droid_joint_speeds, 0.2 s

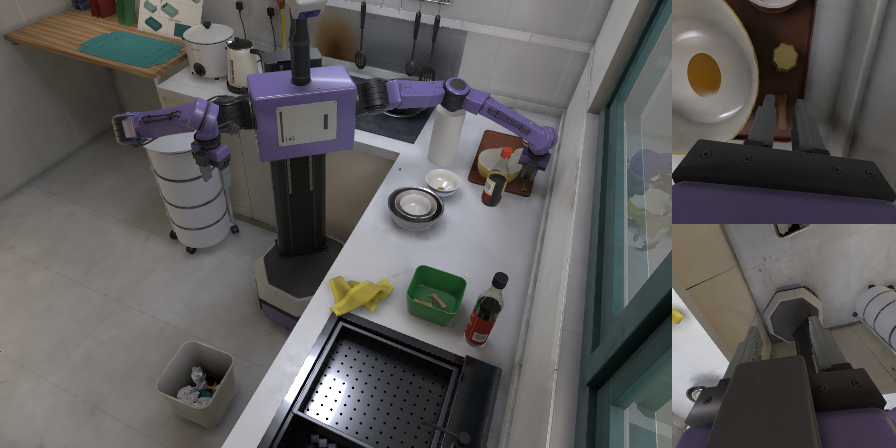R joints 104 85 108 132 54 146 -142, 331 -310 1077, 0 0 -100, -71 -71 0, 60. L joints 135 91 30 52 -70 -96 -51, 280 812 848, -22 21 -95, 69 73 0, 23. Torso joints 712. Base. Camera 1386 -251 1899, -68 19 -70, 26 97 2

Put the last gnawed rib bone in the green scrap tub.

[0.00, 0.01, 0.00, 0.00, 0.00, 0.00, -0.01, 0.37, -0.45, -0.26, -0.37, -0.20, 0.47, 0.62, -0.31, 0.75, 0.000, 0.000, 0.000, 0.00]
